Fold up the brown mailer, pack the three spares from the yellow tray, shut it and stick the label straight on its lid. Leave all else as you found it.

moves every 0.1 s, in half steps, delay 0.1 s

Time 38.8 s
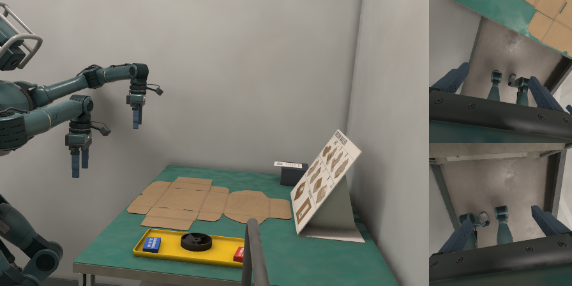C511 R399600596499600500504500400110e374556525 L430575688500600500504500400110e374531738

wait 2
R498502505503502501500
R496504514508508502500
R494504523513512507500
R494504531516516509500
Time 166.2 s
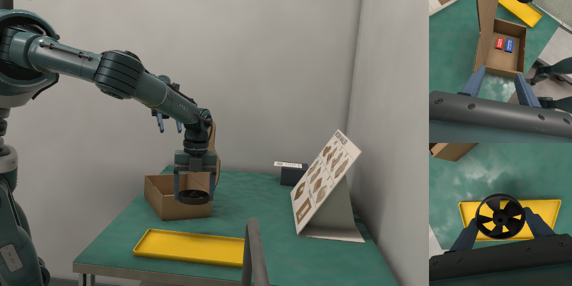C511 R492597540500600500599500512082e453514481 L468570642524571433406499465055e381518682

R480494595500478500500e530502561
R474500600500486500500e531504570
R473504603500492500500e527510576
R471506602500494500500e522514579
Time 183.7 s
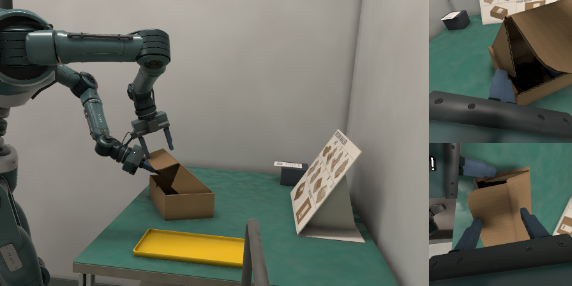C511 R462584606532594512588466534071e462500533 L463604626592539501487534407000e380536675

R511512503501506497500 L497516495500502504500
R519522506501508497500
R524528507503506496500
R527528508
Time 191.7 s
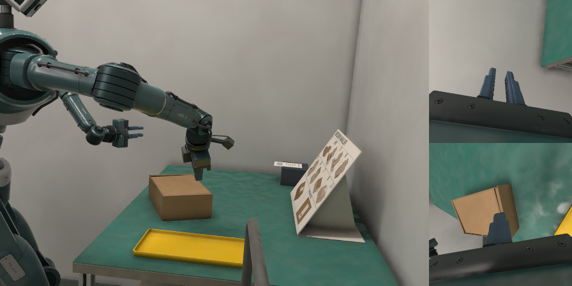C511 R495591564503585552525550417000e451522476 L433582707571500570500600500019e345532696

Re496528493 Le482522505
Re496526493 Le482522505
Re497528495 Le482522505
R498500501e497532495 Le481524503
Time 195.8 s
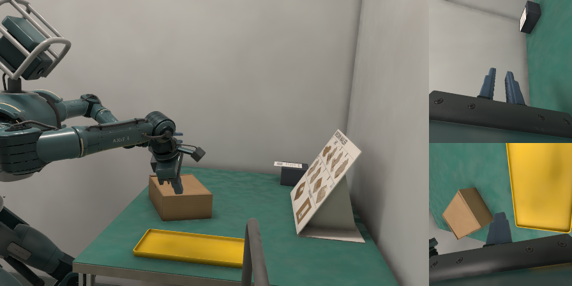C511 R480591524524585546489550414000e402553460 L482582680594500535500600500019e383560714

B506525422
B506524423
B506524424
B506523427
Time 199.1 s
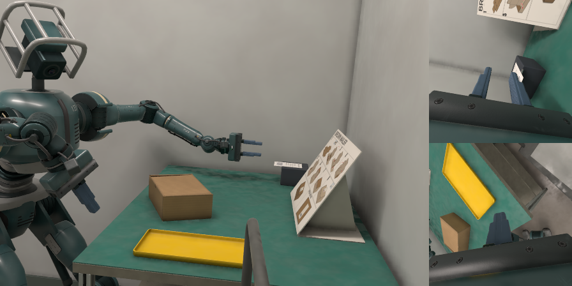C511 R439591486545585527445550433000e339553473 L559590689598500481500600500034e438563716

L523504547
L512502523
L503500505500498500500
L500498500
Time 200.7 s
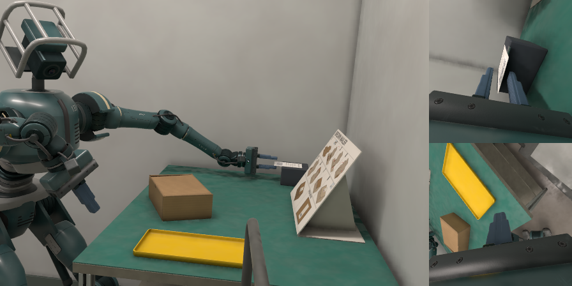C511 R439591486545585527445550433000e339553473 L577606696598500481500600499028e457571698

hold
L500500500500500500472
hold
hold
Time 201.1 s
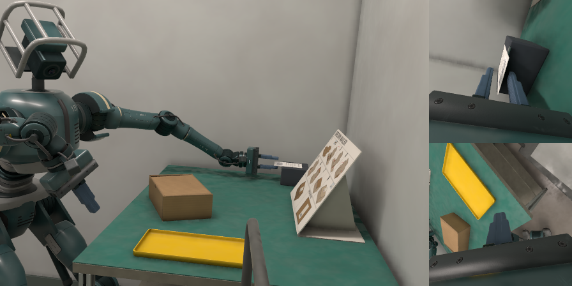C511 R439591486545585527445550433000e339553473 L577606697598500482500600500020e457571698

hold
hold
hold
hold
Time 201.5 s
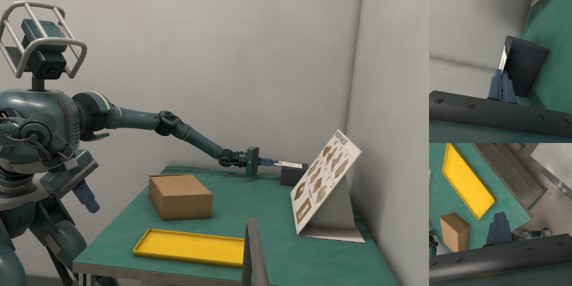C511 R439591486545585527445550433000e339553473 L577606697598500482500600500000e457571698

hold
L490486503
L480468504
L470454507
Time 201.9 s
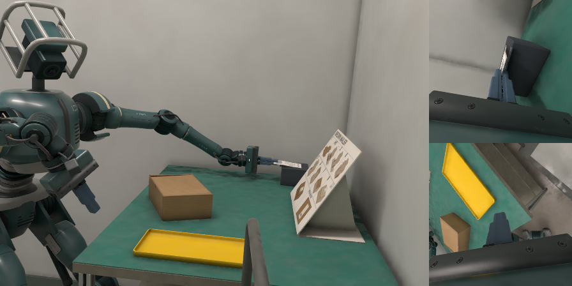C511 R439591486545585527445550433000e339553473 L575603697598500482500600500000e454568702

L465450503
L457444496
L450442479500502500500
L447460447500504500500
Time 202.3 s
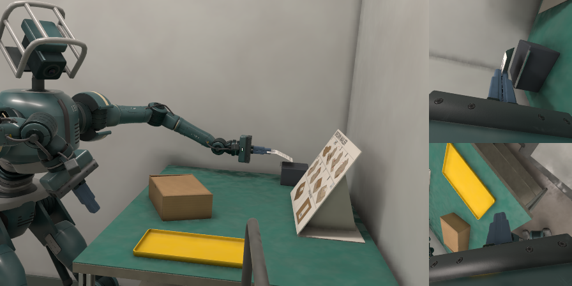C511 R439591486545585527445550433000e339553473 L566591696598500482500600500000e442563713

L448480416500506500500
L450490402500506500500
L452492401500506500500
L453492405
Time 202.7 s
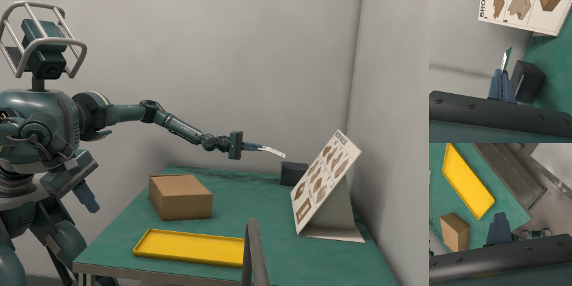C511 R439591486545585527445550433000e339553473 L554587676598500478500600499000e435563717

L452492406503504501500
L451492404503506501500
L451492404500506500500
L452492403500506500500
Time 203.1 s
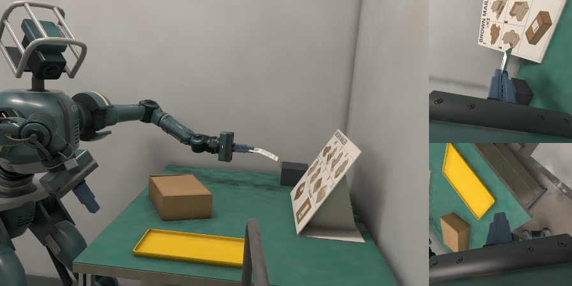C511 R439591486545585527445550433000e339553473 L543585655597501475499600500000e436562717

L453492405500506500500
L452492406500504500500
Re501500502 L451492404500504500500e538496473
L452494406501506502500e545496465
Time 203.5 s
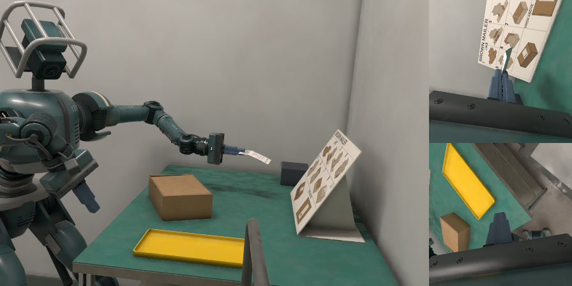C511 R439591486545585527445550433000e339553473 L532584633596501471499600500000e443563712

L452492406500506500500e549494460
L452498406500506500500
L452496403
L451500404501504502500
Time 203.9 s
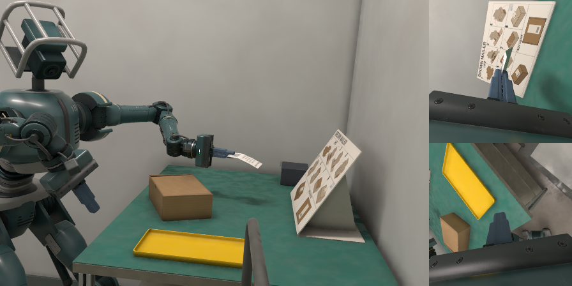C511 R439591486545585527445550433000e339553473 L522583612595502468499600501000e455562701

L451502404500506500500
L452504406500506500500e551500418
L452504406e549498410
L451502404500504500500e543504402
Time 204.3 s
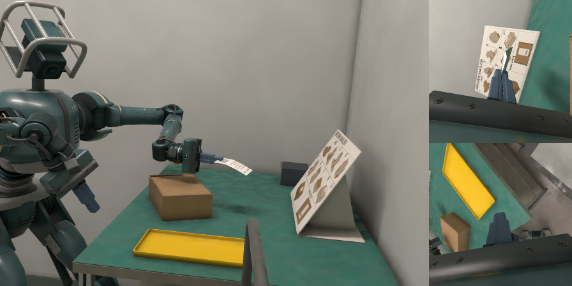C511 R439591486545585527445550433000e339553473 L510583590593502464498600501000e467563683

L452506406501506502500e533508401
L452506406500506500500e526510400
L452506406500506500500e518514397
L451506404e511512394
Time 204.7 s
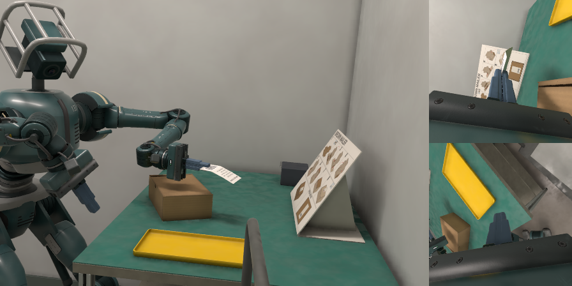C511 R439591486545585527445550433000e339553473 L500585569592503460497600501000e473565660

L449504405500504500500e503512396
L449506405500506500500e494516399
L452506406500506500500e487514405
L452506406500506500500e481512406
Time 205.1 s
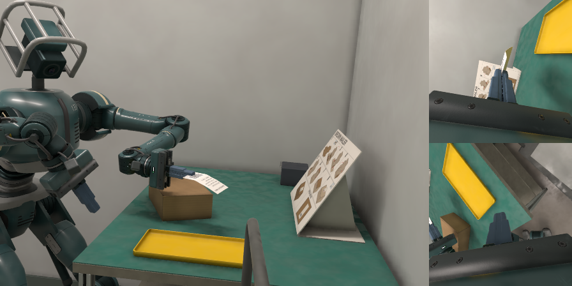C511 R439591486545585527445550433000e339552473 L489586548590503457497600501000e472568637

L452506410501504502500e475508407
L462504430501504502500
L474500452500504500500
L488502477
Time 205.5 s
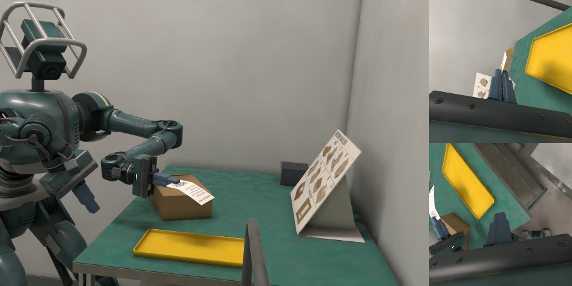C511 R439591486545585527445550433000e339553473 L480587532589504455497600501000e467570621

hold
L500500500
hold
B500500501
B499497506
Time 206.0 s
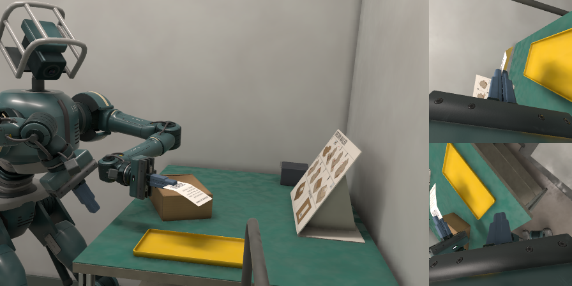C511 R439591486545585527445550433000e339553473 L480587531589504455497600501000e467570621

B497492516
B495487528
B493482539
B491477548
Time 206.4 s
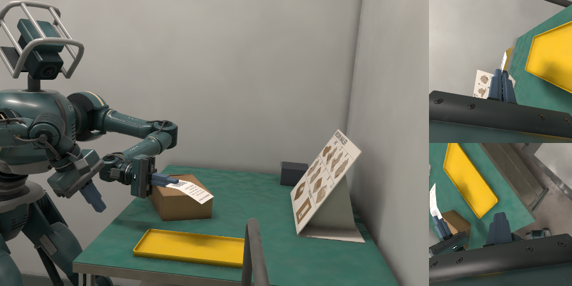C511 R444591490543585530451550429000e345553468 L481587537592504462497600501000e461570626

B490473557
B489470564
B489467569
B488465573
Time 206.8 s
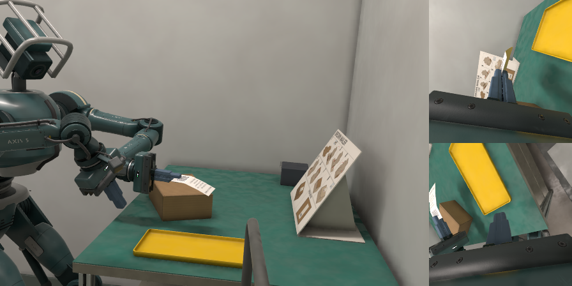C511 R455591499536585538466550420000e362553459 L482587553598504480496600500000e445570636

B488464576
B488464576
B488465574
B488467570
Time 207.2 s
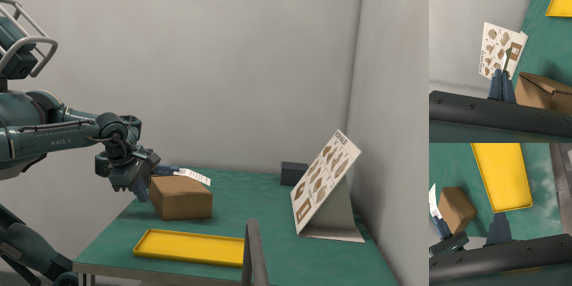C511 R465591513526585545485550415000e385553452 L479587572600504504496600500000e424570644

B489469566
B490472559
B491476551
B493481542
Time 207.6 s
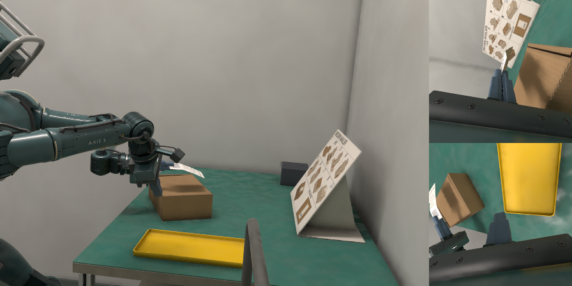C511 R471591525517585549501550413000e403553451 L474587585597504522497600499000e406570646

B495485532
B496491520
B498496509
hold
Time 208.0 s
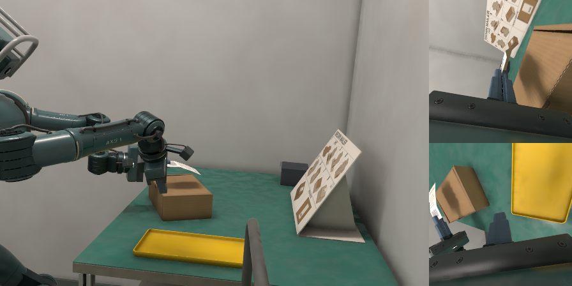C511 R472591530514585550507550414000e410553451 L471587591596503529497600499000e400570646

hold
hold
hold
R505502522500498500500 L499524498500500504500
R511502546500496500500 L496546497498500508500
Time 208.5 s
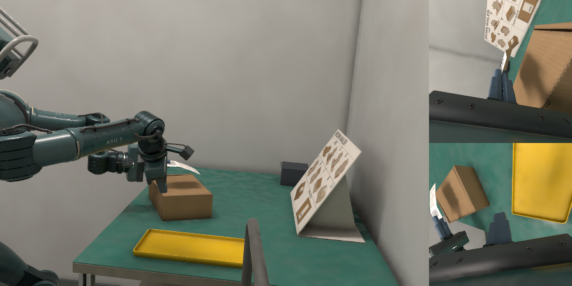C511 R473591530514585550507550414000e411553452 L471587591596504529496600499000e400571646

R518504572500494500500 L497554499497500511500
R523504590500492500500 L499552498497500511500
R525504598500490500500 L499546498497500511500
R526504599500490500500e550488580 L500534500496500509500
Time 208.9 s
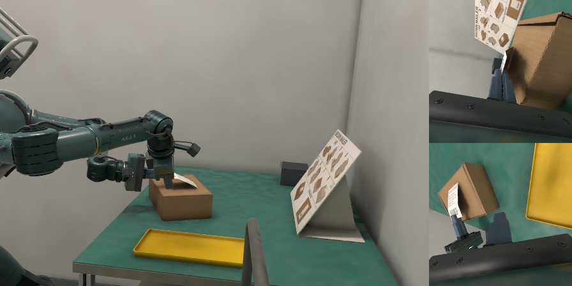C511 R477592548511585551512550414000e422552466 L471599590595512529488599497000e399577645

R526506599500490500500 L500518500498500505500
R526504599501492497500
R524506600501492497500
R526504599500490500500
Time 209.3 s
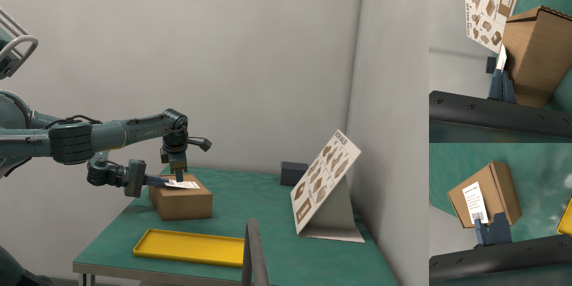C511 R482594570507585552518550415000e431551486 L471602590594516529485599496000e399578645

R526504599500490500500
R523508594501492497500e513500604
R519524574501494497500e505510586 Le500496500
R515540549e505524561
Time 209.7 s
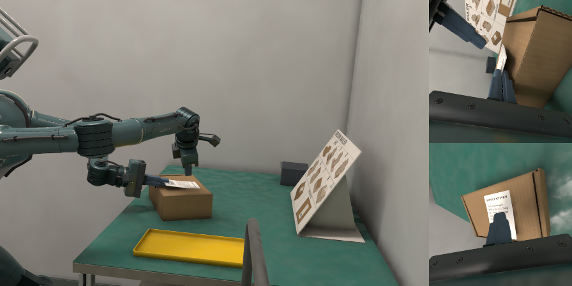C511 R487596592503585552525550417000e434553509 L471602590594516529485599495000e399577645

R508548523500498500500e500524530
R504542507
R502534499
R499526498
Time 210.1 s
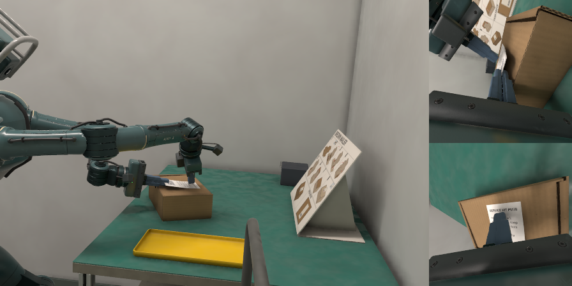C511 R488605596502585552526550417000e435558513 L471602590594516529485599496000e399577645

R499522498
hold
hold
L500498500500500500510
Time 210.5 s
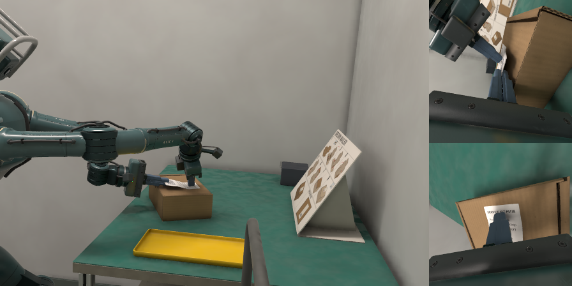C511 R488605596503585553526551418000e435558513 L471602590594516529485599496000e399577645

L500494500500500500514
L500492500
L496494500
L481496494
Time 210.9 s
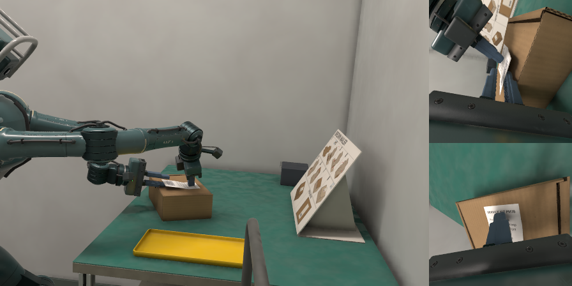C511 R488606596503585553526551418000e435558513 L471601590595515529485599496014e399577646

L468494490e501496497
L458474486e504484498
R499516498 L457452487e505476497
R497500499 L468448490
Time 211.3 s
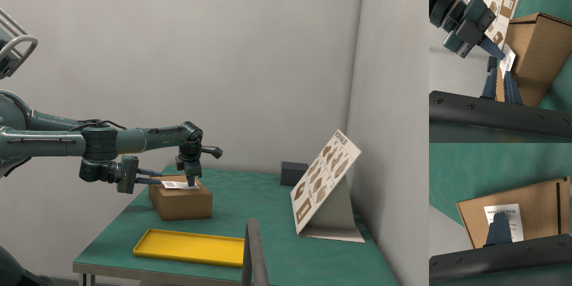C511 R488605596503585553526551418000e435558513 L463596588595515529485599495014e400574645

R488484495 L481454494
R457478487 L491474496
R427484478
R421500476 L500498500
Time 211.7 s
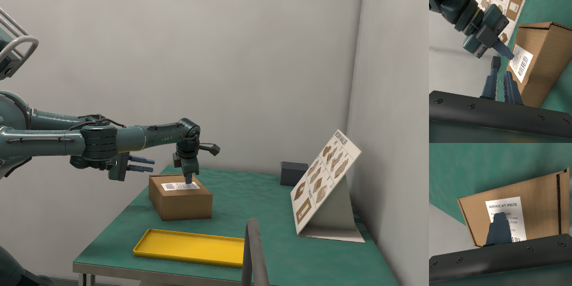C511 R482602594503585552526550417000e434555503 L459588586594516529485599496014e400571645

R437512479e492490443
R464524488
R489524497
R503500501
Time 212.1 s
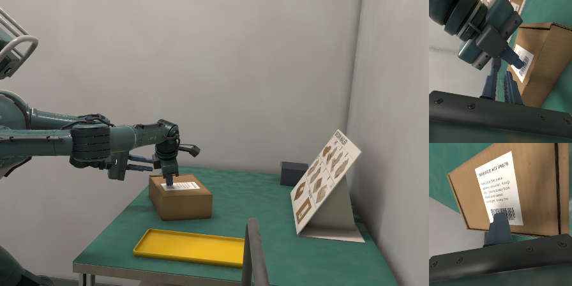C511 R471606591503585552526550417000e434555495 L459588586594516529485599496014e400571645

R511478503
R535480511
R551500516
R538522511
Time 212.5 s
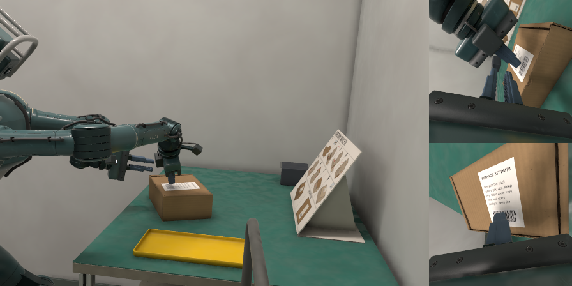C511 R476603592503585552526550417000e434555501 L459588586594516529485599496014e400571645

R514530504
R503518501
hold
hold
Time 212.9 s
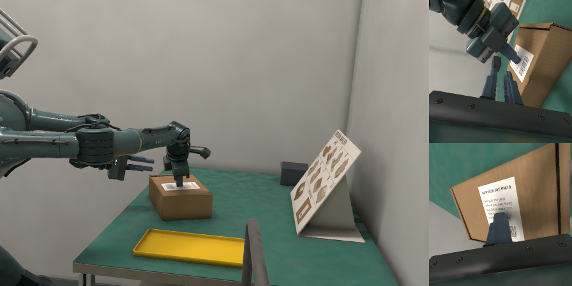C511 R479606593503585553526550418000e435557503 L459588586594515529485599496014e400571645

hold
hold
L503502501
hold
L503502501
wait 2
R502492499 L493490517500500500510
R500468496498502501512e498478496 L485478535500500500526
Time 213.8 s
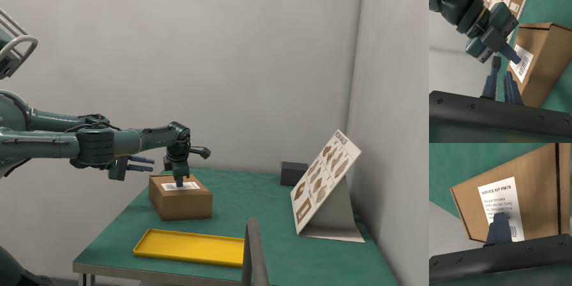C511 R479606593502585553526550418000e435557503 L459588587594516529485599496014e399571647

R499444473497502499500e496464480 L477470546
R497438447495500496524e491458457 L472466554500500500540
R497448431494500497500 L471464556500500500540
R496458425492500498521 L473462555500498500540
